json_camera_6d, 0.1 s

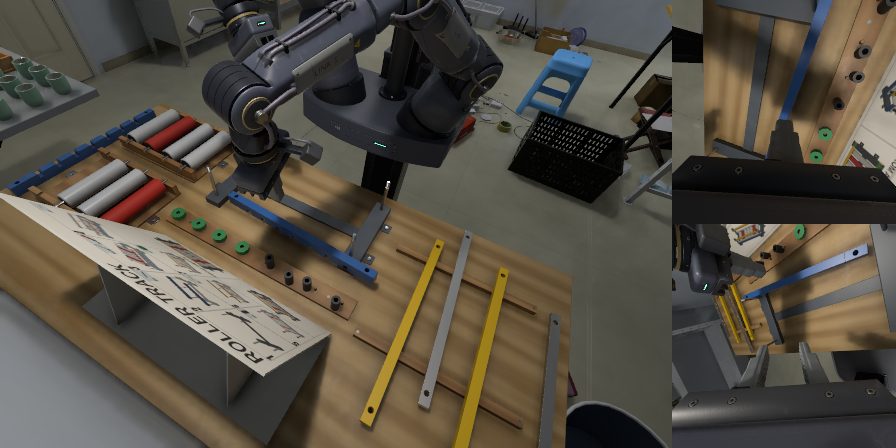R -121 -258 616, 38 86 34, -58 -7 81, 37. L -112 -58 585, 4 44 90, -35 84 -40, 0. Camera 1372, 7 -63 -77
{"right": {"position": [-0.121, -0.258, 0.616], "rotation": [-0.721, 0.503, -0.476, -0.581, -0.065, 0.811], "gripper": 0.037}, "left": {"position": [-0.112, -0.058, 0.585], "rotation": [0.934, 0.304, -0.187, -0.355, 0.845, -0.401], "gripper": 0.000}}

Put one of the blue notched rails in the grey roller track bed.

{"right": {"position": [-0.121, -0.258, 0.616], "rotation": [-0.720, 0.504, -0.477, -0.582, -0.065, 0.810], "gripper": 0.037}, "left": {"position": [-0.112, -0.046, 0.613], "rotation": [0.894, 0.365, -0.260, -0.447, 0.757, -0.477], "gripper": 0.032}}
